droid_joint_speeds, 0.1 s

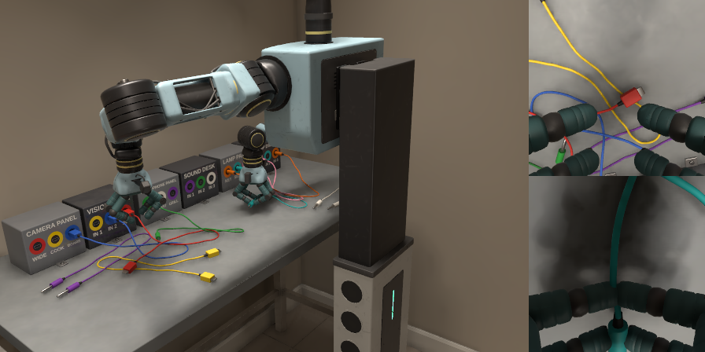R joints 45 35 -81 107 49 -83 -127, 359 -89 18, 0 0 -100, -95 -32 0, 0, tips 19 -5 106, 19 5 106, -19 12 108, -19 -11 107. L joints 49 95 -71 129 79 -71 -69, 327 368 140, 0 0 -100, 26 97 0, 25, tips 19 21 109, 19 -20 109, -19 -20 109, -19 20 109. Torso joints 832. Base. Camera -643 1021 641, 62 -71 -33, -77 -64 -4

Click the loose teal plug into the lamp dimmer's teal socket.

[0.18, 0.18, 0.28, 0.39, 0.33, -0.39, 0.29, 1.00, 0.000, 0.000, 0.000, 0.000, 0.000, 0.000, 0.000, 0.000, 0.000, 0.000, 0.000, 0.000, 0.00, 0.00, 0.00, 0.00, 0.00, 0.00, 0.00, 0.78, 0.000, 0.000, 0.000, 0.000, 0.000, 0.000, 0.000, 0.000, 0.000, 0.000, 0.000, 0.000, 0.000, 0.000, 0.000, 0.00]
